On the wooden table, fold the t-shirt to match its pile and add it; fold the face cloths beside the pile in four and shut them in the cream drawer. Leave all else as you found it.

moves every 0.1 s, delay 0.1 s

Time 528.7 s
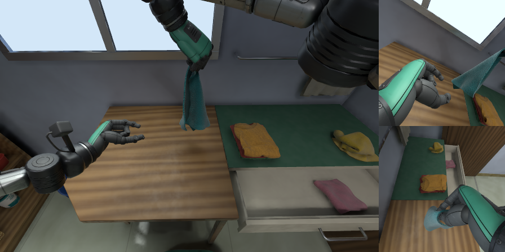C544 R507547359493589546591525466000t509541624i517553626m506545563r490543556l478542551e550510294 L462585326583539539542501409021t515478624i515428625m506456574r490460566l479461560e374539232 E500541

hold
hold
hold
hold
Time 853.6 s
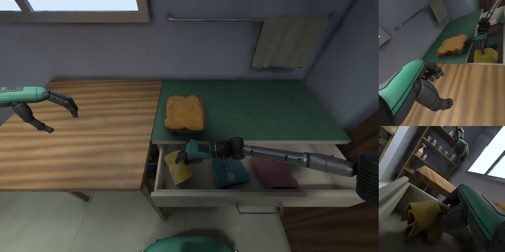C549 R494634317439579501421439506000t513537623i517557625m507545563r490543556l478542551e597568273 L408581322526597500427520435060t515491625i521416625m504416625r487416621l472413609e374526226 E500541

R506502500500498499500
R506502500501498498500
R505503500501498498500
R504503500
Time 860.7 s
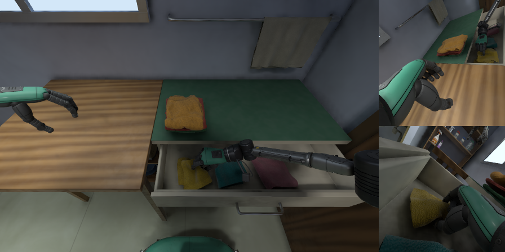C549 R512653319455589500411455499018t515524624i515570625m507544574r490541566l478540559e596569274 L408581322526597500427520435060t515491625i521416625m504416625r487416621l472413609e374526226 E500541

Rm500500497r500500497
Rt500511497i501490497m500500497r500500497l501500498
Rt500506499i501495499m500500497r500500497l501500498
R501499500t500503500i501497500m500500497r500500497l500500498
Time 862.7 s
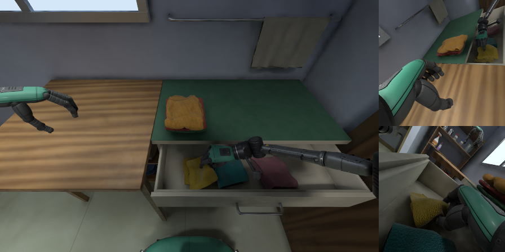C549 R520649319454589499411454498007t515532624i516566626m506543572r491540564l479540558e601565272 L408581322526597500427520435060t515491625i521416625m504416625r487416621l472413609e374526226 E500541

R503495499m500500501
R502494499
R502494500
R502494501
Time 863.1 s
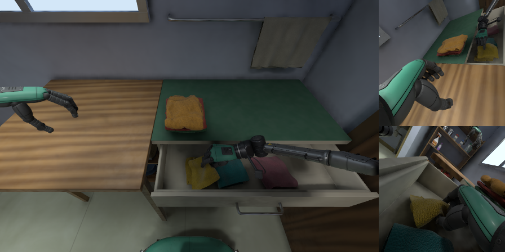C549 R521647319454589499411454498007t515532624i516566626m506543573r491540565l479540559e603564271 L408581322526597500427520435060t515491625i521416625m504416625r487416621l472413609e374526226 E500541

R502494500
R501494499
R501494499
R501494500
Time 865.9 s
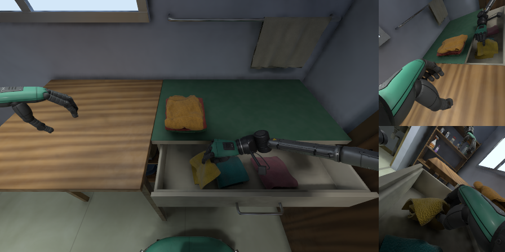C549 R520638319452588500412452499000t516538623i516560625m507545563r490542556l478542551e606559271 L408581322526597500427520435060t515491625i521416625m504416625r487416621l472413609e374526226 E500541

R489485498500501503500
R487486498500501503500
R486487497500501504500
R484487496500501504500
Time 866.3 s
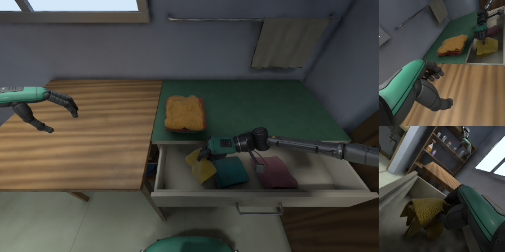C549 R515631318448586500414448500000t516538623i516561625m507545563r490543556l478542551e607557271 L408581322526597500427520435060t515491625i521416625m504416625r487416621l472413609e374526226 E500541

R483489496500502504500
R482491496500502504500
R482494496500501504500
R481497496501501504500
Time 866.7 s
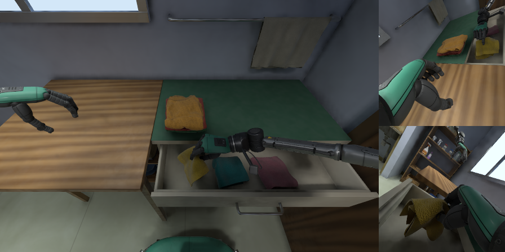C549 R507626317444583501417444502000t516539623i516561625m507545563r490543556l478542551e607558270 L408581322526597500427520435060t515491625i521416625m504416625r487416621l472413609e374526226 E500541

R481499497501502503500
R481499497500502503500
R481500497i506467483
R481501497500501502500
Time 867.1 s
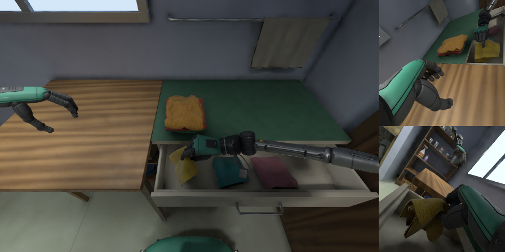C549 R499625315440580502420440504000t515539623i516561625m507545563r490543556l478542551e604561271 L408581322526597500427520435060t515491625i521416625m504416625r487416621l472413609e374526226 E500541

R480501498500501503500
R480501498500501503500
R482501498501501502500
R486501498
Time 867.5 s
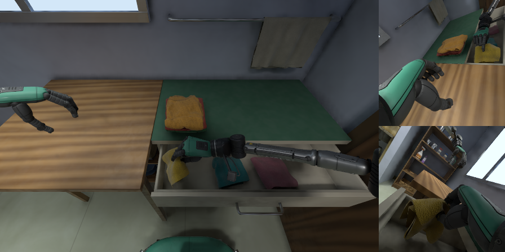C549 R490626314437578503422437505000t515539623i516561625m507545563r490543556l478542551e599565273 L408581322526597500427520435060t515491625i521416625m504416625r487416621l472413609e374526226 E500541

R491501499500501501500
hold
hold
hold
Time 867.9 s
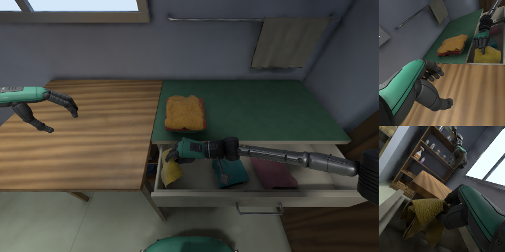C549 R486626314436577504423436505000t515539623i516561625m507545563r490543556l478542551e597568273 L408581322526597500427520435060t515491625i521416625m504416625r487416621l472413609e374526226 E500541

hold
hold
hold
hold
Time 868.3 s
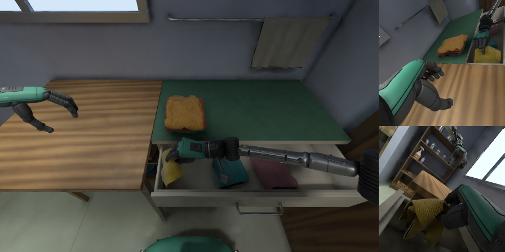C549 R486626314436577504423436505000t515539623i516561625m507545563r490543556l478542551e597568273 L408581322526597500427520435060t515491625i521416625m504416625r487416621l472413609e374526226 E500541

hold
hold
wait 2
R500501499
R500503498
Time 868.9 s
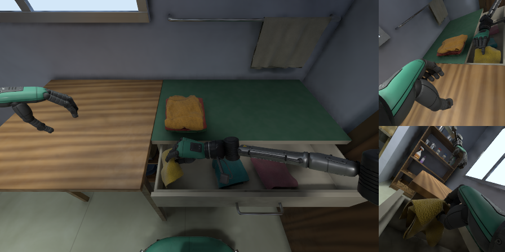C549 R486626314436577504423436505000t515539623i516561625m507545563r490543556l478542551e597568273 L408581322526597500427520435060t515491625i521416625m504416625r487416621l472413609e374526226 E500541

R499504498
R499505498
R500505499500499500500
R500505499
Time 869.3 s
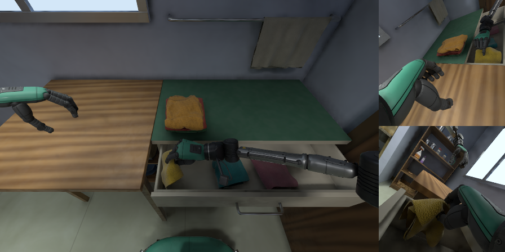C549 R486628313436577504423436505000t515539623i516561625m507545563r490543556l478542551e597569273 L408581322526597500427520435060t515491625i521416625m504416625r487416621l472413609e374526226 E500541

R500505499
R500505498
R500505499501499500500
R501505500
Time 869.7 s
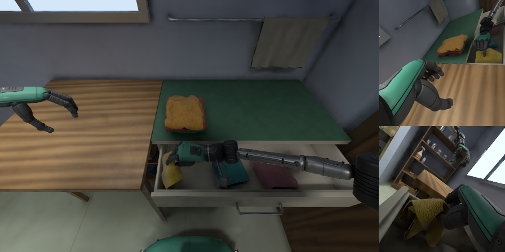C549 R486631313436577503423436505000t515539623i516561625m507545563r490543556l478542551e596570272 L408581322526597500427520435060t515491625i521416625m504416625r487416621l472413609e374526226 E500541

R501505501
R503504502
R504502502500499499500
R505501502
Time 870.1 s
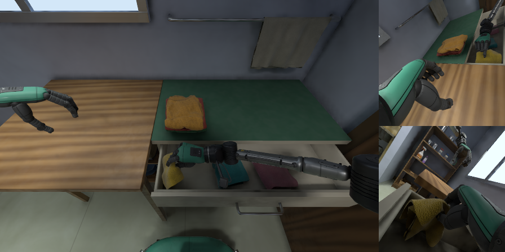C549 R486633313436577503423436503000t515539623i516561625m507545563r490543556l478542551e595571272 L408581322526597500427520435060t515491625i521416625m504416625r487416621l472413609e374526226 E500541

R505501503
R505502503500500499500
R505501503
R505501503
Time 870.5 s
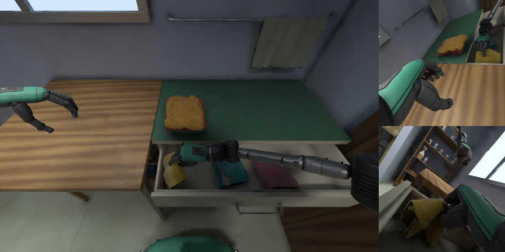C549 R488634314437578503422437503000t515539623i516561625m507545563r490543556l478542551e595570273 L408581322526597500427520435060t515491625i521416625m504416625r487416621l472413609e374526226 E500541

R504502503500499499500
R504502502
R504501502
R505502503500500499500
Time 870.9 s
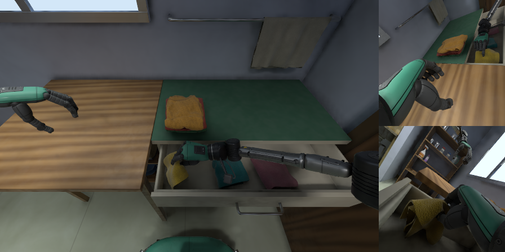C549 R490634315438579502421438502000t515539623i516561625m507545563r490543556l478542551e595569273 L408581322526597500427520435060t515491625i521416625m504416625r487416621l472413609e374526226 E500541

R504502503
R504502503500499499500
R504502503500499499500
R504502503500500498500
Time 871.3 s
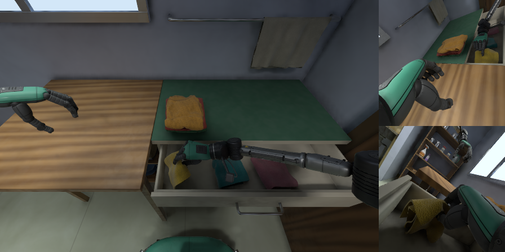C549 R492635317439579502421439502000t515539623i516561625m507545563r490543556l478542551e595569274 L408581322526597500427520435060t515491625i521416625m504416625r487416621l472413609e374526226 E500541

R504503502
R505502502500500499500
R505503502500499499500
R504503502500499499500
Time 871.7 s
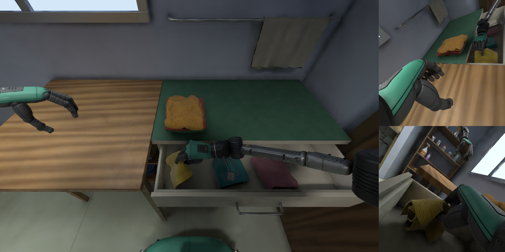C549 R494637318441581502419441502000t515539623i516561625m507545563r490543556l478542551e595568274 L408581322526597500427520435060t515491625i521416625m504416625r487416621l472413609e374526226 E500541

R504502501
R505502501500500498500
R505502501
R504502501500499499500
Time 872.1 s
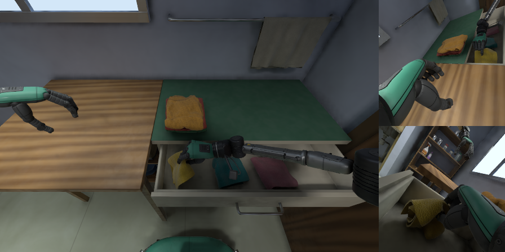C549 R496638318442582501418442501000t515539623i516561625m507545563r490543556l478542551e595568274 L408581322526597500427520435060t515491625i521416625m504416625r487416621l472413609e374526226 E500541

R505502501500499499500
R505502500
R505502500500500499500t504531484
R505502500500500498500
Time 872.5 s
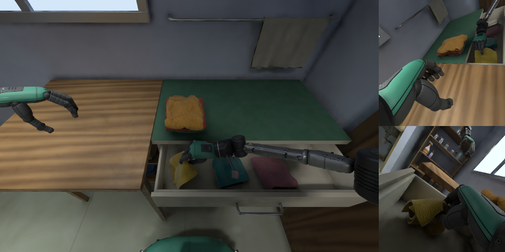C549 R498639319444583501417444500000t515539623i516561625m507545563r490543556l478542551e596568274 L408581322526597500427520435060t515491625i521416625m504416625r487416621l472413609e374526226 E500541

R505502500
R505502500500499499500
R505502500500499499500
R505502500
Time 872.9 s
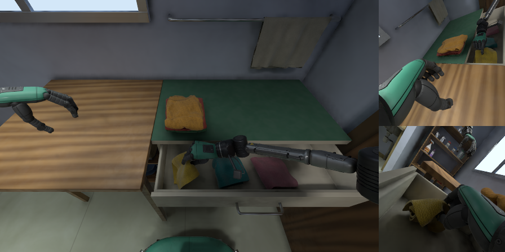C549 R500640319445584501416445500000t515539623i516561625m507545563r490543556l478542551e596567274 L408581322526597500427520435060t515491625i521416625m504416625r487416621l472413609e374526226 E500541

R505502500500500498500
R505502500
R505502500500499499500
R505504499500499499500
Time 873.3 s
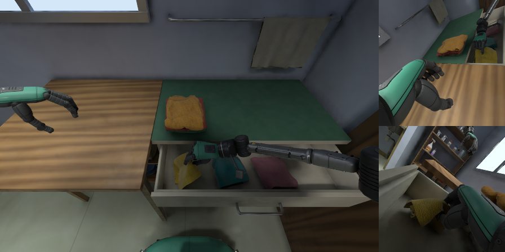C549 R503641319447585501415447500000t515539623i516561625m507545563r490543556l478542551e597566274 L408581322526597500427520435060t515491625i521416625m504416625r487416621l472413609e374526226 E500541

R504504500500500498500
R504504500
R504503500500500499500
R505503500500499499500
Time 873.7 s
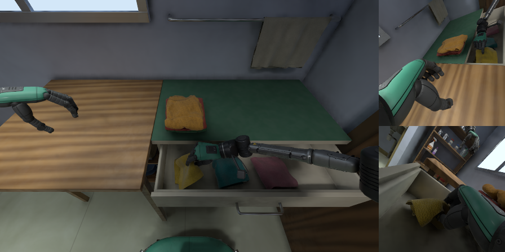C549 R504643319448586500414448499000t515539623i516561625m507545563r490543556l478542551e597566274 L408581322526597500427520435060t515491625i521416625m504416625r487416621l472413609e374526226 E500541

R504504500500499498500
R504504499
R504503499500500499500
R504503500500500499500
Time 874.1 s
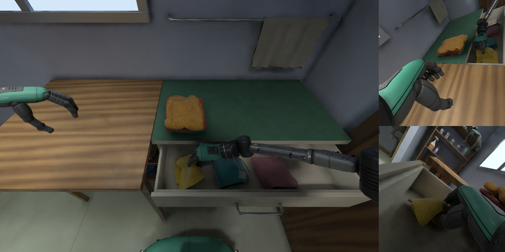C549 R506645319450587500413450499000t515539623i516560625m507545563r490543556l478542551e597566274 L408581322526597500427520435060t515491625i521416625m504416625r487416621l472413609e374526226 E500541

R503504500
R503505500500500499500t504532484
R503504500500500498500
R502504499
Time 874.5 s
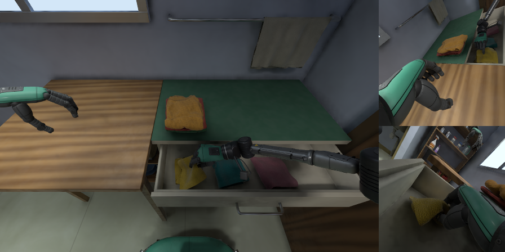C549 R508647319451587500413451499000t515538623i516560625m507545563r490543556l478542551e597567274 L408581322526597500427520435060t515491625i521416625m504416625r487416621l472413609e374526226 E500541

R502504499
R502505499500500499500
R502505500
R503505500500500499500
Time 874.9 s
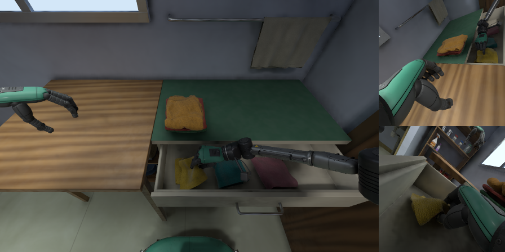C549 R509649319452588500412452499000t515538623i516560625m507545563r490543556l478542551e597567274 L408581322526597500427520435060t515491625i521416625m504416625r487416621l472413609e374526226 E500541

R502505500
R502505500500500499500
R501505500
R502505499500500499500
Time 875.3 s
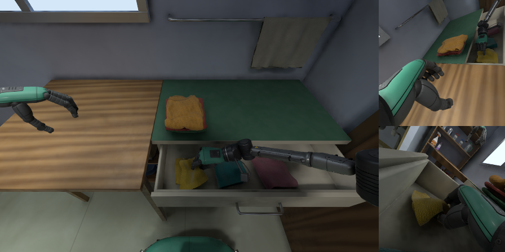C549 R510651319453588499412453499000t515538623i516560625m507545563r490543556l478542551e596568274 L408581322526597500427520435060t515491625i521416625m504416625r487416621l472413609e374526226 E500541

R501505499
R501505500500500499500
R501505500
hold
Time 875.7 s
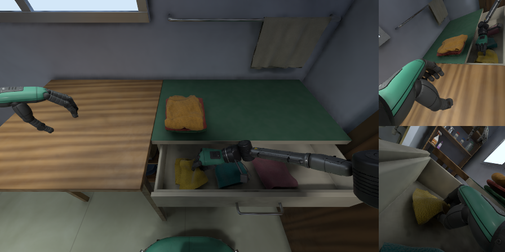C549 R510653318454589499411454499000t515538623i516560625m507545563r490543556l478542551e595569274 L408581322526597500427520435060t515491625i521416625m504416625r487416621l472413609e374526226 E500541

hold
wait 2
Rt503526488i505473488m500499502r500499501l500500501
Rt501505497i502492497m500498504r500499502l501498503
Rt500485501i500510501m500499509r500498505l501498505
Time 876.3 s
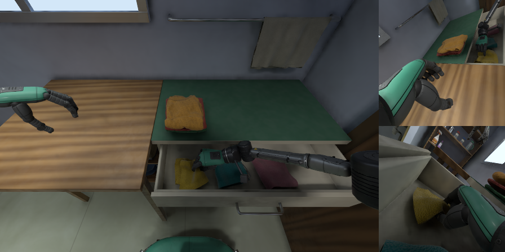C549 R511654318454589499411454499000t515538623i516561625m507544563r490543556l478542551e595569274 L408581322526597500427520435060t515491625i521416625m504416625r487416621l472413609e374526226 E500541

Rt499481501i499515501m500499506r500498508l501498507
Rt499480500i498516500
Rt500489500i499509500m500500502r500499504
Rt500497500i500502500m500500504r500500502
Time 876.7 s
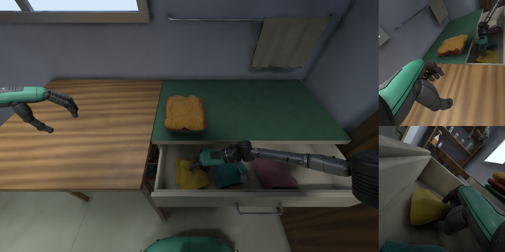C549 R511654318454589499411454499026t515518624i515576625m507543570r490540564l479539559e595569274 L408581322526597500427520435060t515491625i521416625m504416625r487416621l472413609e374526226 E500541

Rl500500501
Rt500502500i500498500r500500501
hold
Rt500501500
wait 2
R500499500t500496500i500504500
R502498500500500501500
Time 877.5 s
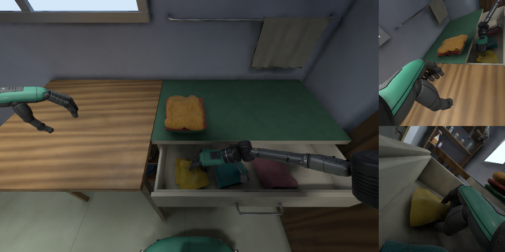C549 R511654318454589499411454499026t515518624i515576626m507543574r490540566l479539560e595569274 L408581322526597500427520435060t515491625i521416625m504416625r487416621l472413609e374526226 E500541

R504496501500500503500t500498500i500502500
R505496501500500503500t500495500i500504500
R505496500500500502500t500496500
R504496500500500502500
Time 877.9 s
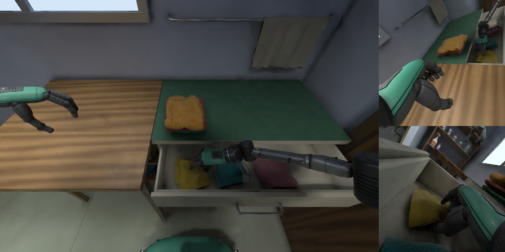C549 R512653319452588499412452499031t515515624i515579626m507543574r490540566l479539560e596570273 L408581322526597500427520435060t515491625i521416625m504416625r487416621l472413609e374526226 E500541

R504496500t500498500i500502500
R505496500
R504495500
R504496500
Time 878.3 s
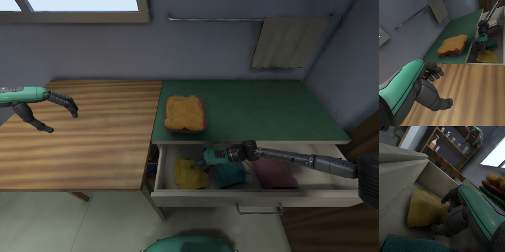C549 R514651319450587499413450499037t515511624i515583626m507543574r490540566l479539560e597569272 L408581322526597500427520435060t515491625i521416625m504416625r487416621l472413609e374526226 E500541

R504496500
R503495500
R502494500
R502494500
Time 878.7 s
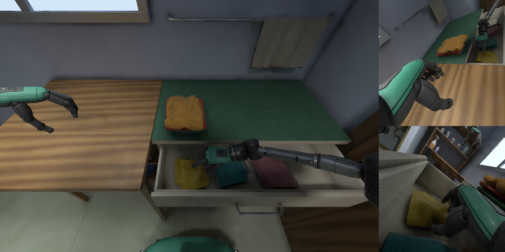C549 R515649319450587500413450499037t515511624i515583626m507543574r490540566l479539560e599568272 L408581322526597500427520435060t515491625i521416625m504416625r487416621l472413609e374526226 E500541

R502495499
R502495499
R502494500
R502494500
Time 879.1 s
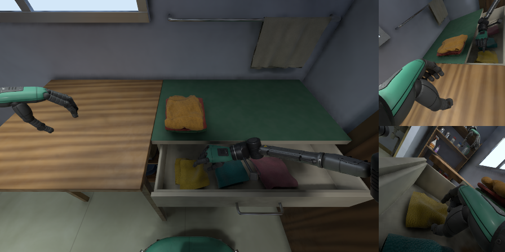C549 R516647319450587500413450499037t515511624i515583626m507543574r490540566l479539560e601566271 L408581322526597500427520435060t515491625i521416625m504416625r487416621l472413609e374526226 E500541

R501494500
R501494500
R501494500
R501494499
